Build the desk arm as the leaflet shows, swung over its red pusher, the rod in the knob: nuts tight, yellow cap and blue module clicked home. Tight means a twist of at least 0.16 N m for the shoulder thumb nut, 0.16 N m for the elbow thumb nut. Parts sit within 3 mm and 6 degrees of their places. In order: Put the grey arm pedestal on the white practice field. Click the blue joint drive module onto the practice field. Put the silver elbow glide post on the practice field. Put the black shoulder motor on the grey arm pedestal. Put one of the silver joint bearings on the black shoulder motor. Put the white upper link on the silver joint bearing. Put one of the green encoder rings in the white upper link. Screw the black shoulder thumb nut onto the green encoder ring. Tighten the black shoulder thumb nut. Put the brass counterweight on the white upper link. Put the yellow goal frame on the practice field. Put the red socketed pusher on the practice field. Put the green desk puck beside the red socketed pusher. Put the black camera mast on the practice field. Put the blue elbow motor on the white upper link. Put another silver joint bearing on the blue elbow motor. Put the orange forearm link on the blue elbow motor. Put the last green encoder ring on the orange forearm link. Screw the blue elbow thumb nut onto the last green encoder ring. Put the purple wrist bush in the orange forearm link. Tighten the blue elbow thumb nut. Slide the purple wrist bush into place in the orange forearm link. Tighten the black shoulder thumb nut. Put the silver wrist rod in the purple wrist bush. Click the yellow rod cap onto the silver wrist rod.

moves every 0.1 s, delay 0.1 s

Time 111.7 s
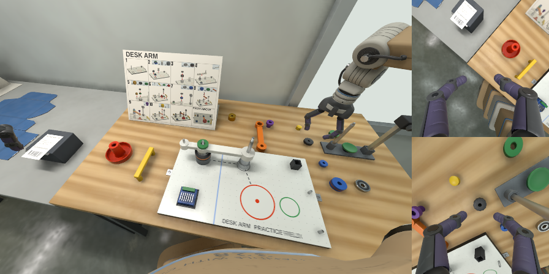C549 R611606345500600499570499429050t500466646i500533646e617518294 L397560290484595526585500553052t500534646i500466646e379490228 E487549

hold
hold
hold
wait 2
R498508498
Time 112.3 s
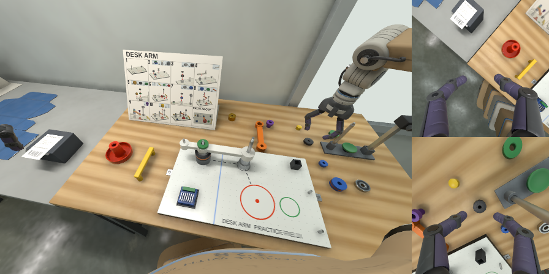C549 R611607346500600500570500428050t500466646i500533646e617519294 L397560290484595525585500553052t500534646i500466646e379490228 E487549

R498518498e500516505
R498524499e500521506
R499524499500501500500e500520505
R499519499e499515504
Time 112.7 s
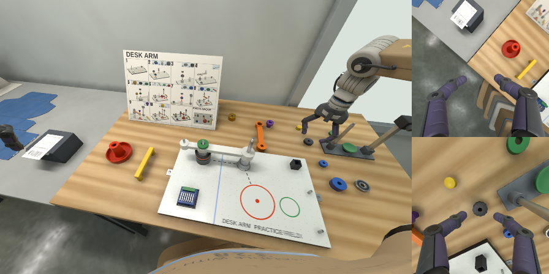C549 R611614346500600500570500428050t500466646i500533646e617524296 L397560291484595525585500553052t500534646i500466646e379490228 E487549

R500511499e499512503
R500504499e499506502
hold
R499499499
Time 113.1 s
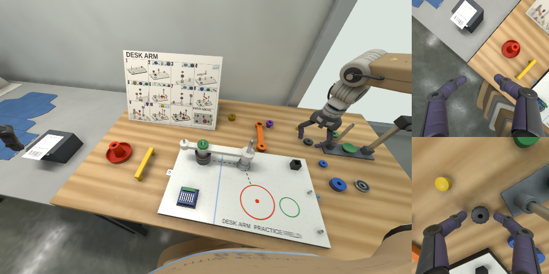C549 R611620346500600500569499427050t500466646i500533646e618529297 L397560291484595526585500553052t500534646i500466646e379490228 E487549

Rt500505500i500495500
hold
Rt500505500
Rt500505500i500496500
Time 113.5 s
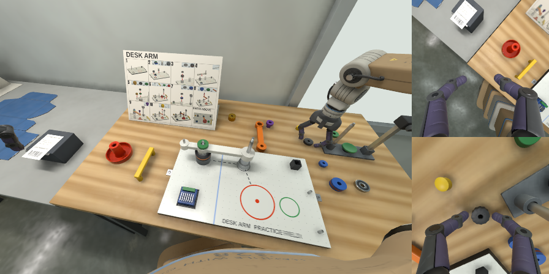C549 R611620346500600500569500428042t500470646i500529646e618529297 L397560290484595525585500553052t500534646i500466646e379490228 E487549

Rt500505500i500496500
Rt500505500i500496500
Rt500505500i500496500
Rt500502500i500499500
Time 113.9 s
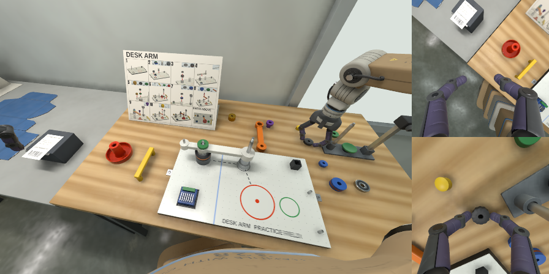C549 R611620346500600500569500428033t500476646i500526646e618529297 L397560291484595525585500553052t500534646i500466646e379490228 E487549

Rt500509497i500485496
Rt500519492i500470488
Rt500527487i500460480
Ri500462480
Rt500527488i500461480
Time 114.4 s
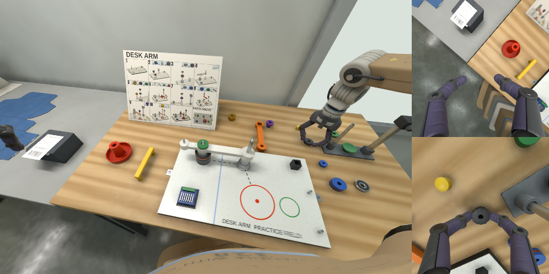C549 R611620346500600500569500428028t500478645i500523646e618529297 L397560290484595525585500553052t500534646i500466646e379490228 E487549

hold
hold
R498486498500498500500
R494474497500496500500
R481465494500492500500
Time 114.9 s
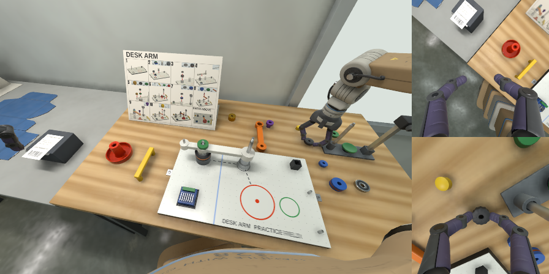C549 R610618346500600500570500428028t500479645i500523646e618528296 L397560290484595525585500553052t500534646i500466646e379490228 E487549

R466462491500488500500
R454465489500484500500e489478503
R445469487499482500500e482476507
R441475485499480500500e477477510
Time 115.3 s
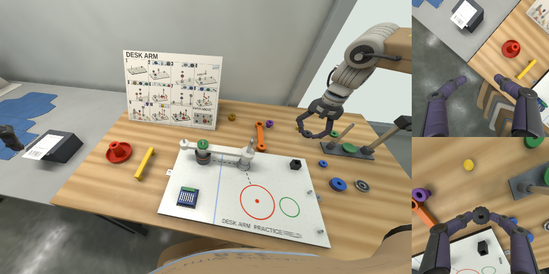C549 R598604343500600501581500441028t500479645i500523646e617520295 L397560291484595525585500553052t500534646i500466646e379490228 E487549

R438479484499478500500e471475511
R438482484499476501500e467477512
R437484484499476501500e464481513
R436486484499476501500
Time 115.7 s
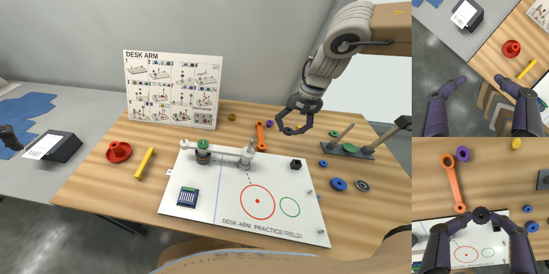C549 R570594337501600501596499472028t500479645i500523646e603508300 L397560290484595525585500553052t500534646i500466646e379490228 E487549

R436488483499476501500
R437489484499476501500
R438489484500477501500
R439490485500478501500
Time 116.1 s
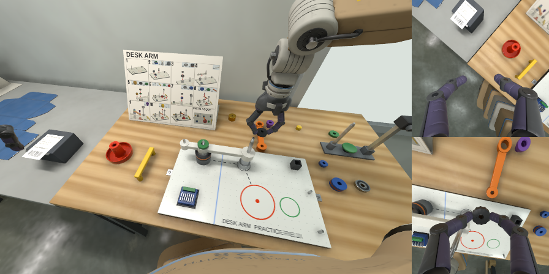C549 R547590332501600500600499503028t500479645i500523646e590504304 L397560290484595525585500553052t500534646i500466646e379490228 E487549

R438491484499479501500
R439493485499482501500
R444494486500484501500
R456495488500488501500
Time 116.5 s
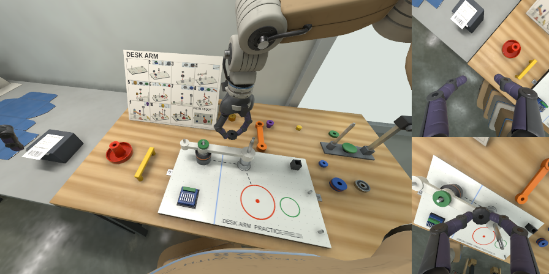C549 R520587326501600500595500532028t500479645i500523646e568502306 L397560290484595525585500553052t500534646i500466646e379490228 E487549

R468496491500492501500
R484497495
hold
R501499499
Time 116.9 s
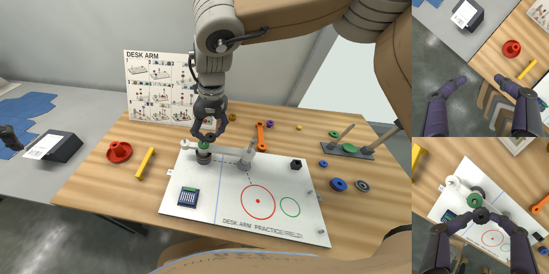C549 R506586323500600499590500544028t500479645i500523646e556501304 L398561290484595526585500553052t500534646i500466646e380490228 E487549

hold
R501499499
hold
hold
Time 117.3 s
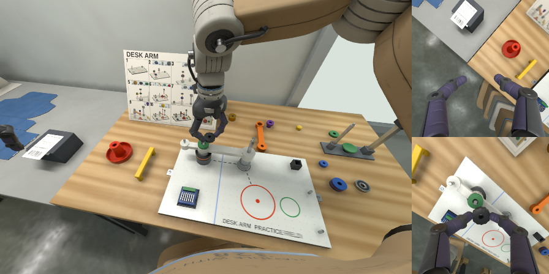C549 R506586323500600499590500544028t500479645i500523646e555501304 L398560290484595525585500553052t500534646i500466646e379490228 E487549

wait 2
R502499499
R503499500
hold
R503499499
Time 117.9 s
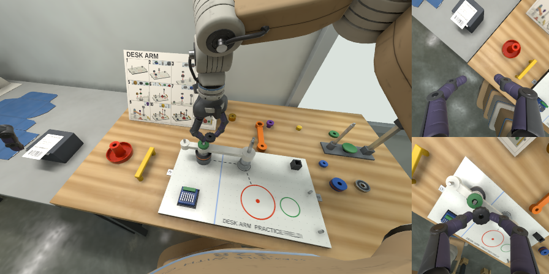C549 R506586323500600500590500544028t500479645i500523646e556501304 L398560290484595525585500553052t500534646i500466646e379490228 E487549

Rt500525489i500460479e498497497
hold
hold
hold
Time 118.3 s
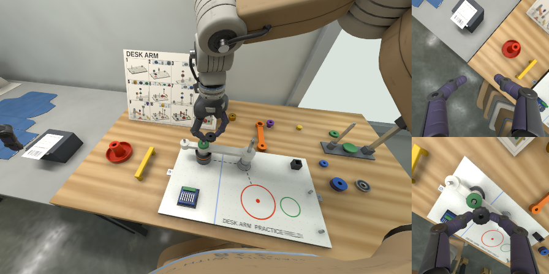C549 R506586323500600500590500544028t500479645i500523646e556500303 L398560290484595525585500553052t500534646i500466646e379490228 E487549

hold
R501499499
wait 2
R494500501
R488502503
R487505503
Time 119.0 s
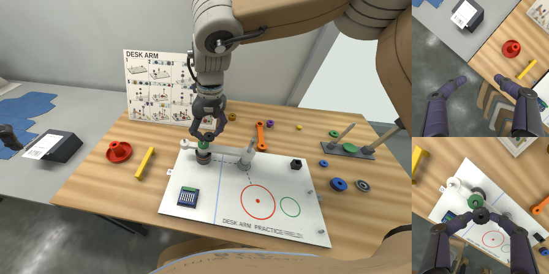C549 R504586324500600499590500544028t500479645i500523646e554500303 L398560290484595525585500553052t500534646i500466646e379490228 E487549

R491508502
R496508501501500500500
R500506500
R501505499
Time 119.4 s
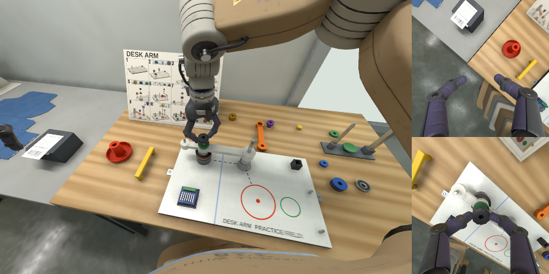C549 R501589325500600500590500544028t500479645i500523646e549503303 L398560290484595525585500553052t500534646i500466646e380490228 E487549

R501505499
R501503499
hold
hold
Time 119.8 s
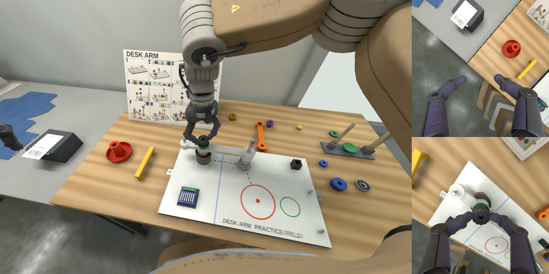C549 R501591325501600500590499544028t500479645i500523646e549504304 L398560290484595526585500553052t500534646i500466646e379490228 E487549

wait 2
R501499499500523501500
R501500499500546501500
R501500499500557500500e498505502
R501499499500557500500e497499499
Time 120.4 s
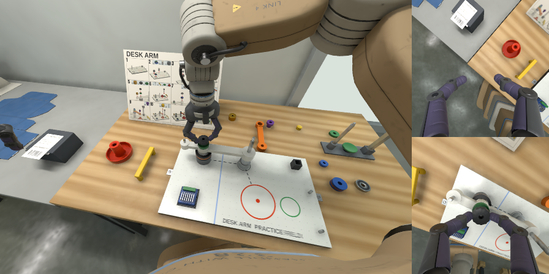C549 R501591325500600500600500503028t500479645i500523646e549506305 L398560291484595525585500553052t500534646i500466646e379490228 E487549

R501499499500557500500e498499499
R501500499500557501500
R501500499500557500500e498502500
R501499498500558500500e497498498
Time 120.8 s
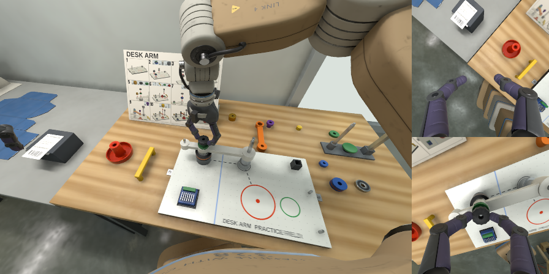C549 R501591325500600500577500437028t500479645i500523646e550506305 L398560290484595525585500553052t500534646i500466646e379490228 E487549

R500499498500558500500
R500500498500558500500e499503501
R500500498500557500500e498501500
R500499498500558500500e499501500
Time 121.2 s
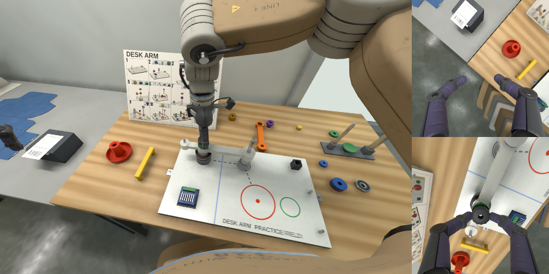C549 R501591325500600500505500400028t500478645i500523646e549506305 L398560290484595525585500553052t500534646i500466646e379490228 E487549

R500500498500558501500e499501500
R500500498500557501500e499501500
R500499498500558500500e498501500
R500500499500557500500e498501500
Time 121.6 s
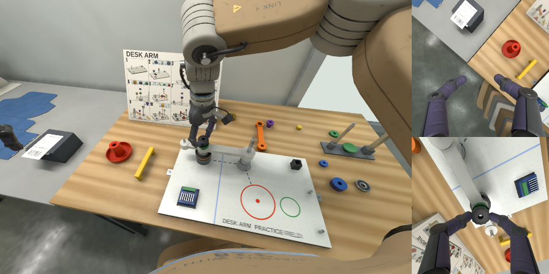C549 R501591325500600500429500429028t500478645i500522646e550506305 L397560290484595525585500553052t500534646i500466646e379490228 E487549

R500500499500558500500
R500499499500557501500e499502501
R500500499500557501500e499501500
R500500499500558501500e499500500
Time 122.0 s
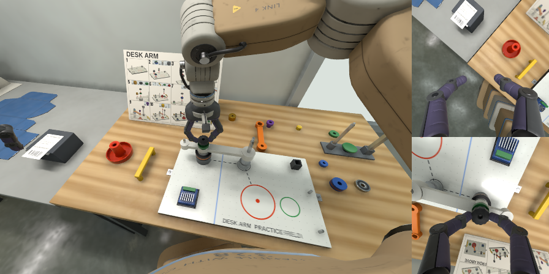C549 R501592325500600500400500504028t500477645i500522645e550507305 L397560290484595525585500553052t500534646i500466646e379490228 E487549

R500500499500557501500e499500500
R500500499500554500500t500521492i500470486
R500500499500534500500t500507498i500489497
R500500499500511501500t500499500i500501500
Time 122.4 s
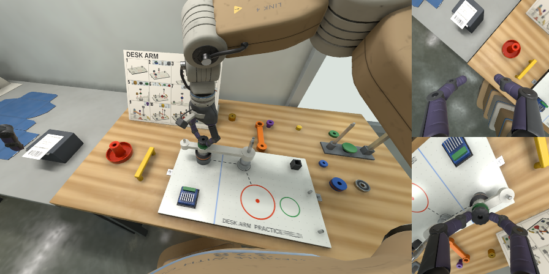C549 R501592325500600500435500576028t500477645i500522646e550506305 L397560291484595525585500553052t500534646i500466646e379490228 E487549

R500499499500478501500t500497500i500503500e499495497
R500499498500453500500t500496500i500505500
R501499499501441500500t500494500i500507500
R502499500500439501500t500494500i500506501
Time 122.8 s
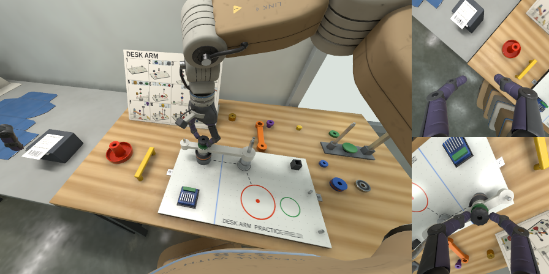C549 R501592325500600500420500560035t500473646i500525646e549505304 L398560290484595525585500553052t500534646i500466646e379490228 E487549

R502499499500439500500t500496500e495489492
R502498499500439500500t500499500
R501498499500438500500t500501500
R501498499500439500500
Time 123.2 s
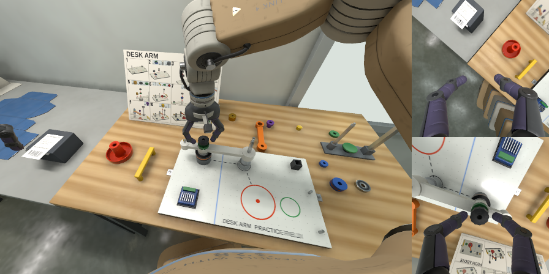C549 R501592325500600500403500476046t500468646i500530647e548500301 L398560290484595525585500553052t500534646i500466646e379490228 E487549

R501499499500440500500
R502498499500438500500e496498497
R502498499500439500500e499502501
R501499499500439501500
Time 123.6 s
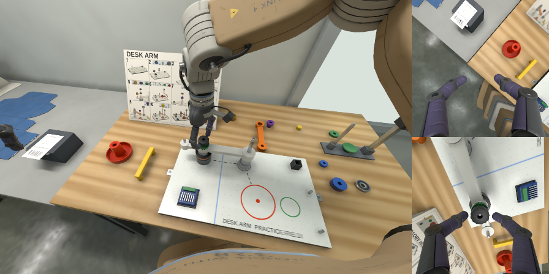C549 R501592325501600499457500409045t500469646i500530647e547498299 L398560290484595525585500553052t500534646i500466646e380490228 E487549

R501499499500438500500e497500499
R501498499500438500500e498501500
R501498499500438500500e498502500
R502499499500440500500e499501500
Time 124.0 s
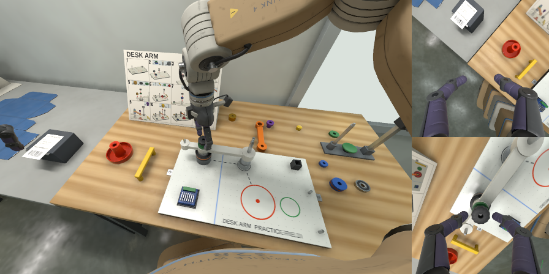C549 R501592325501600500544499410045t500469646i500530647e546498299 L398560290484595526585500553052t500534646i500466646e379490228 E487549

R502499499500439500500e498500499
R501498499500440500500e499500499
R501499499500438500500e499501500
R501499499500439501500e500501501
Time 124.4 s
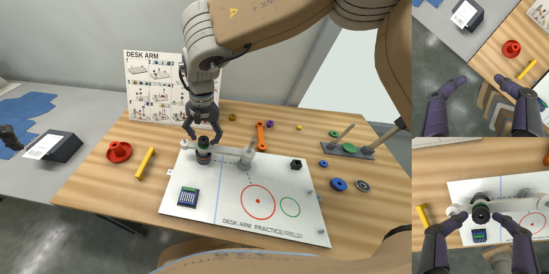C549 R501591325501600500598499478045t500469646i500530647e546497298 L398560290484595525585500553052t500534646i500466646e379490228 E487549

R502499499500438501500e501501501
R502498499500438500500t500504500i500495500e500500500
R501498499500439500500e499501500
R501499499500443500500t500504500i500495500
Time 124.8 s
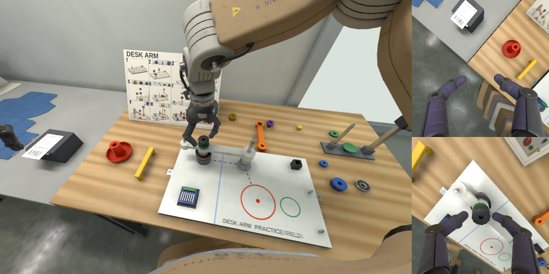C549 R501591325500600500579499562044t500469646i500530647e547497298 L398560290484595525585500553052t500534646i500466646e379490228 E487549

R501499499500463500500t500504500i500495500
Rt500504500i500495500
Rt500504500i500495500
Rt500504500i500500499
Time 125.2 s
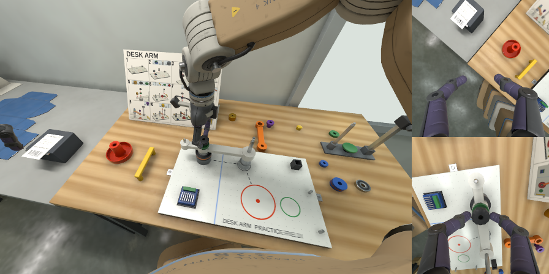C549 R501591325500600501535499594033t500475646i500525647e546496297 L398560290484595525585500553052t500534646i500466646e380490228 E487549

Rt500504499i500491498
Rt500515495i500476491
Rt500524490i500462482
Rt500526488i500459479
Rt500527488i500459479
Ri500460479
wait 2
R501499498500524500500
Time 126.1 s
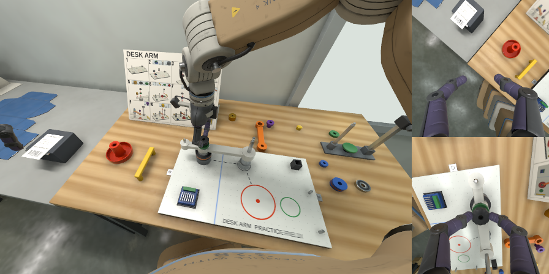C549 R501591325500600501536499593028t500478645i500523646e546496297 L398560290484595525585500553052t500534646i500466646e379490228 E487549

R501499498500549500500
R501499498500560501500
R501499498500562501500
R501499498500562500500
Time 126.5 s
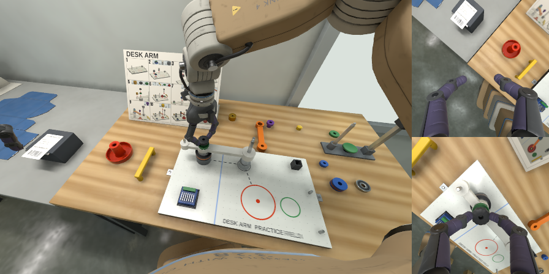C549 R501591325500600501585500552028t500478645i500523646e548498299 L398560290484595525585500553052t500534646i500466646e379490228 E487549

R500499498500563500500
R500499497500561500500
R500499497500561500500
R500499497500562500500e498510505
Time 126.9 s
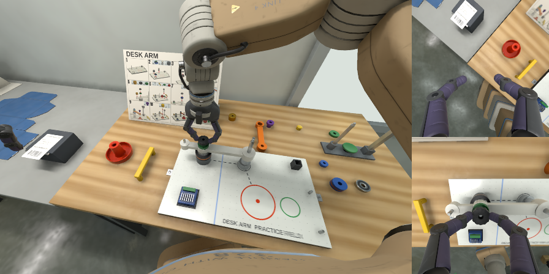C549 R501591325501600501594499466028t500478645i500523646e549503303 L398560290484595525585500553052t500534646i500466646e379490228 E487549

R500499497500562500500e498507503
R499499497500561501500e498503501
R499499497500561501500e498500499
R499499497500561501500e498501500
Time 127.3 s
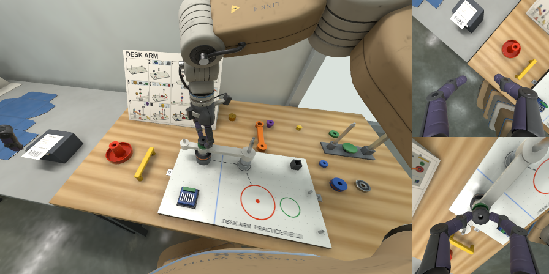C549 R501591325501600500533500406028t500478645i500523646e549506304 L397560290484595525585500553052t500534646i500466646e379490228 E487549

R498499498500562500500e498502500
R498499498500562501500e498501500
R498499498500562501500
R498499498500562501500e499503501
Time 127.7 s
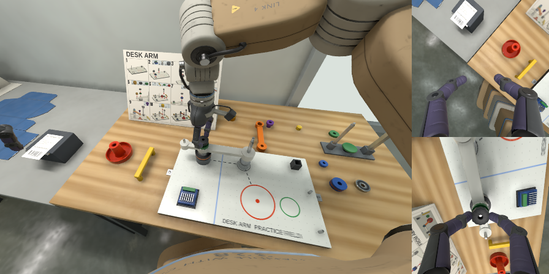C549 R501591325500600500447500415028t500478646i500522646e549506304 L397560290484595526585500553052t500534646i500466646e379490228 E487549

R498499499500561501500e498499499
R499499499500561500500e498501500
R499499499500562501500e499502501
R499499500500561501500e499500500
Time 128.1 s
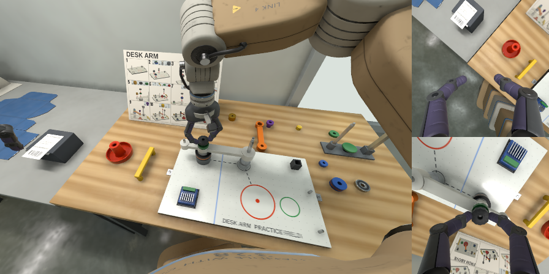C549 R501592325500600500400500498028t500477646i500522646e550506305 L397560291484595525585500553052t500534646i500466646e379490228 E487549

R499499500500562501500
R500499500500562500500e499502500
R500499500500558500500t500521491i500470486
R500499499501538500500t500507498i500489497
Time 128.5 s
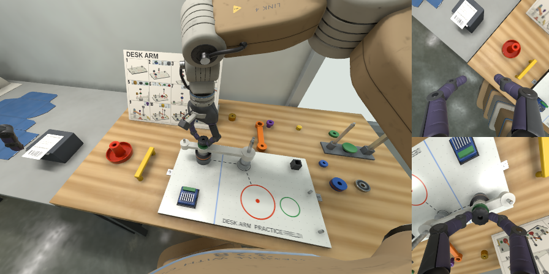C549 R501591325500600500427500568028t500477646i500522646e550506305 L397560291484595525585500553052t500534646i500466646e379490228 E487549

R501499499501512501500t500499500i500501500
R501499499500479501500t500497500i500503500
R501499499500454500500t500495500i500505500e496490494
R501499499500441500500t500493500i500508500
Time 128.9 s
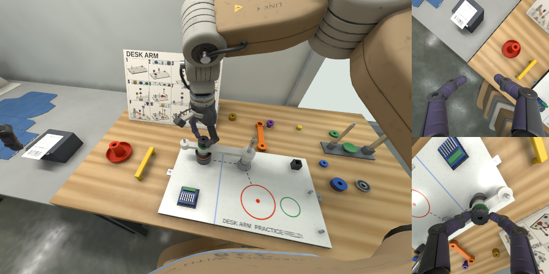C549 R500591325499600500420500560035t500473646i500525647e550505304 L398560290484595525585500553052t500534646i500466646e379490228 E487549

R502498499500439500500t500493500i500506500
R502499499500438500500t500497500
R501499500500438500500t500501500e494489491
R501499499500439500500t500502500
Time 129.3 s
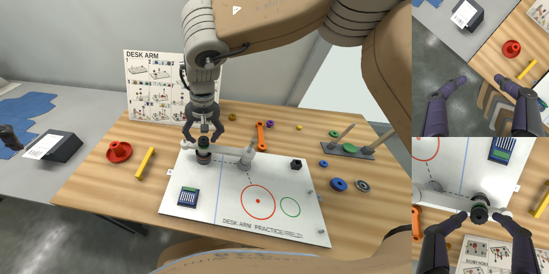C549 R501592325500600500401500487046t500467646i500530647e549502302 L398560290484595525585500553052t500534646i500466646e379490228 E487549

R501498499500439500500t500501500
R502498499500439500500
R502499499500439500500e496497496
R502499499500438500500e498500499
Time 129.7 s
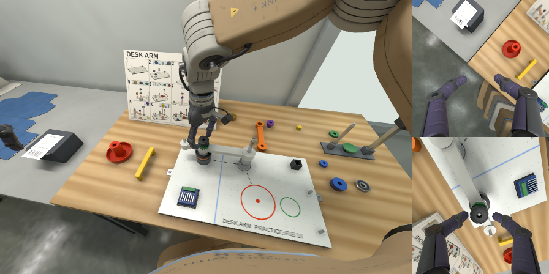C549 R501591325501600500457500410045t500469646i500531647e547497298 L398560290484595525585500553052t500534646i500466646e380490228 E487549

R501499499500438500500e498502501
R501498499500440500500e498502501
R501499499500439500500e498502500
R501499499500438500500e498502500
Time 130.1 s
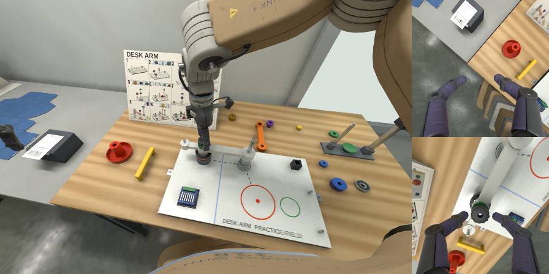C549 R501592325501600500533499406045t500469646i500531647e546498299 L398560290484595525585500553052t500534646i500466646e379490228 E487549

R501499499500439500500
R501499499500439500500e498500499
R502499499500438500500e500502502
R502499499500439500500e501502502
